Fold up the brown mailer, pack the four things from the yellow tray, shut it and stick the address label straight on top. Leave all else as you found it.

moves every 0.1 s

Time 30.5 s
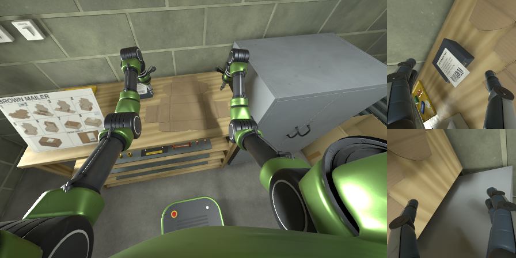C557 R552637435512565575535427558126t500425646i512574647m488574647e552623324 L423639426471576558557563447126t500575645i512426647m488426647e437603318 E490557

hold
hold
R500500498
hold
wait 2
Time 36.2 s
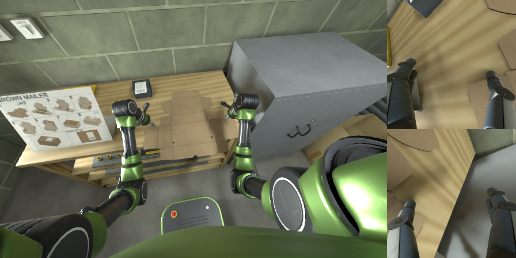C557 R558654392512556582540422547126t500420643i512574647m488574647e554654281 L424660371467577555583551478126t500577645i512426647m488426647e438651270 E490557

R486441503520504506500t500503502 L498482521510519496500t500499501
R475445496516502511500t500505502 L499490522509521494500t500498501
R464454487510500515500t500505502 L500495523508522494500
R454472477502496518500 L502499523508522493500
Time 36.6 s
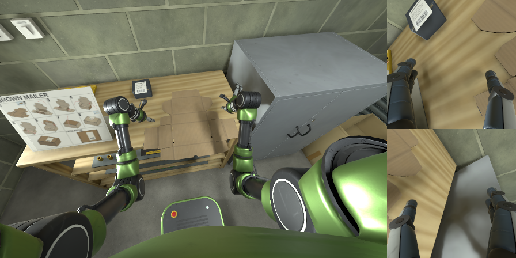C557 R552636392510541591549419531126t500424645i512574647m488574647e553654281 L424656379484572568579550466126t500576645i512426647m488426647e435649273 E490557

R448490470497493519500 L503500522508522493500
R447507465493492519500 L504501521508522493500
R448518463491491518500 L505500521508522493500
R450526462488490517500 L506500521507522493500
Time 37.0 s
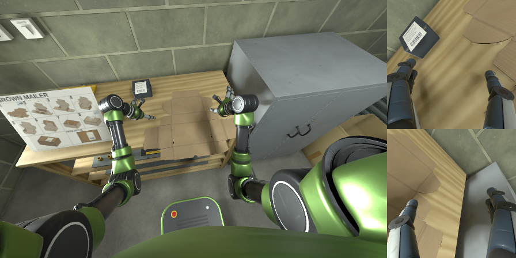C557 R535636382495546589562432539126t500425645i512574647m488574647e552656275 L426656386506566575573548451126t500575645i512426647m488426647e431647277 E490557

R451530462486489517500 L508500521507522493500
R454532463484489516500 L509500520507522493500
R456533465483490515500 L510500520507522494500
R458534466483490513500 L512499521508522494500
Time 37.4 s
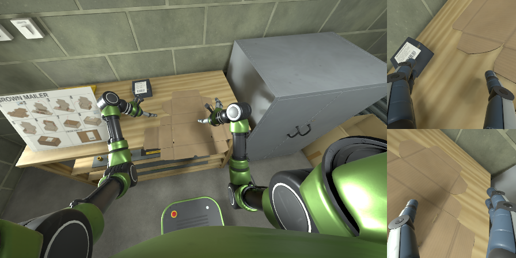C557 R520646371477557579567451555126t500425645i512574647m488574647e551657268 L429656393530559575563547438126t500575645i512426647m488426647e427642284 E490557

R458534466482490513500 L513499521508522494500
R458535466482490512500 L515500522507522494500
R459535466481491512500 L516500522507522494500
R459536466481491512500 L516501521506522493500
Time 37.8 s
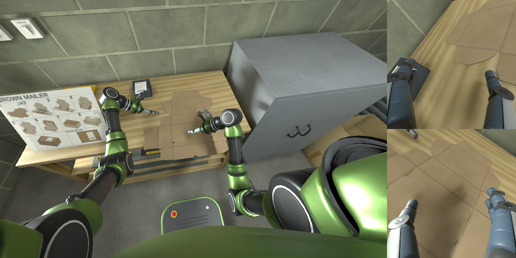C557 R506657360461567564566472570126t500425645i512574647m488574647e551658263 L434656400551550570550549428126t500575645i512426647m488426647e424635293 E490557

R461535468482492511500 L515502520505521492500
R471529476486494508500 L513502517504518490500
R484521485492496505500 L510503515502516490500
R494513493498498502500 L508502511501513490500
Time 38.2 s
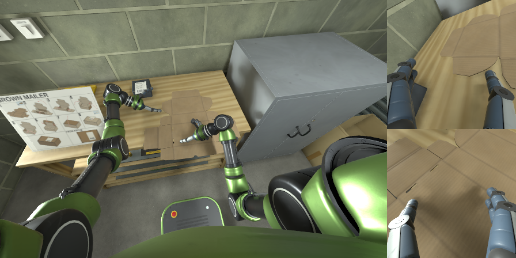C557 R495667351451572549563490577126t500425645i512574647m488574647e551658260 L439657406569541559539548421126t500575645i512426647m488426647e420621305 E490557

R499508496506499502500
R501504496512499502500 L504500500
R502501494517499503500
R502498494519499503500
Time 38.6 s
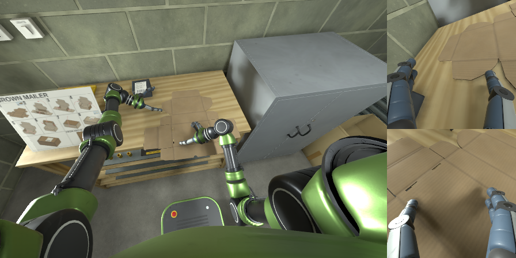C557 R495669350448566555562485577126t500425645i512574647m488574647e552659254 L440658408576537554535546419126t500575645i512426647m488426647e418610311 E490557

R502499494519500503500
R501499494520500502500
R501499494520500502500
R501499494520499502500
